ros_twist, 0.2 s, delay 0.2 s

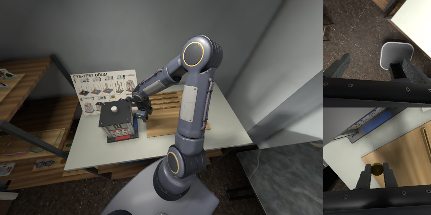R 391 -250 976, 1 0 -100, 53 -85 0, 23. L 423 331 1174, 0 0 -100, 0 -100 0, 110. Base. Head -42 52. Camera 28 -50 1602, 46 -41 -79, -67 -74 0

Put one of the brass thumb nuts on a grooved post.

right_twist: {linear: {x: 0.155, y: 0.020, z: 0.130}, angular: {x: 0.00, y: 0.01, z: 1.56}}
right_gripper: {position: 0.014}
left_twist: {linear: {x: 0.000, y: 0.000, z: 0.000}, angular: {x: 0.00, y: 0.00, z: 0.00}}
left_gripper: {position: 0.110}
cmd_vel: {linear: {x: 0.000, y: 0.000}, angular: {z: 0.00}}
head: {pan: 0.00, tilt: 0.00}
